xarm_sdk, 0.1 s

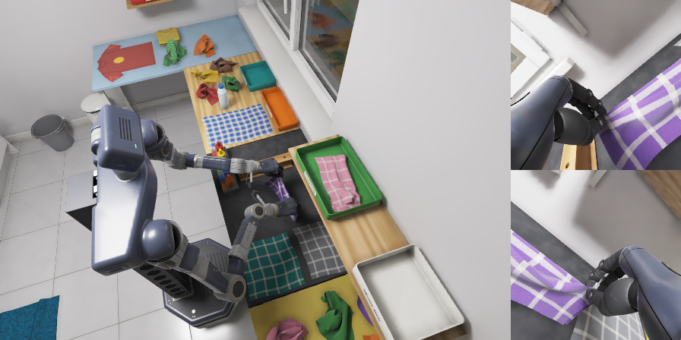R 575 -41 119, 41 1 -91, 91 9 41, 0, tips 17 43 123, 24 57 126, 2 53 124, -10 43 56, -22 42 51. L 576 162 118, 44 0 -90, -89 10 -44, 0, tips 19 -47 121, 25 -60 126, 6 -51 123, -11 -43 56, -22 -42 51. Base. Camera 293 -591 1338, 12 55 -82, 95 -30 -6
right.set_servo_cartesian([574.9, -41.4, 119.5, 156.1, 1.8, 94.9])
right.set_gripper_position(0)
right.move_thumb(17.0, 43.5, 122.7)
right.move_index(23.5, 57.0, 125.7)
right.move_middle(2.4, 52.7, 123.6)
right.move_ring(-10.0, 43.2, 55.9)
right.move_little(-21.8, 41.9, 50.9)
left.set_servo_cartesian([575.5, 161.8, 118.2, -154.1, 2.7, -95.3])
left.set_gripper_position(0)
left.move_thumb(19.2, -47.5, 120.7)
left.move_index(24.6, -59.5, 126.3)
left.move_middle(5.6, -50.7, 122.6)
left.move_ring(-10.5, -42.6, 55.7)
left.move_little(-22.0, -41.5, 50.8)
base.move(0.0, 0.0, 0.0)

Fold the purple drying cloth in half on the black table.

right.set_servo_cartesian([569.4, -41.9, 114.7, 156.1, 1.8, 94.9])
right.move_thumb(19.5, 70.8, 108.1)
right.move_index(20.3, 40.3, 118.3)
right.move_middle(5.0, 41.5, 117.5)
right.move_ring(-10.3, 42.8, 56.1)
right.move_little(-21.1, 41.1, 51.7)
left.set_servo_cartesian([569.5, 162.5, 113.5, -154.2, 2.7, -95.4])
left.move_thumb(19.4, -69.4, 108.6)
left.move_index(20.2, -39.5, 118.1)
left.move_middle(5.3, -42.2, 117.4)
left.move_ring(-10.8, -42.9, 55.3)
left.move_little(-21.3, -40.9, 51.4)
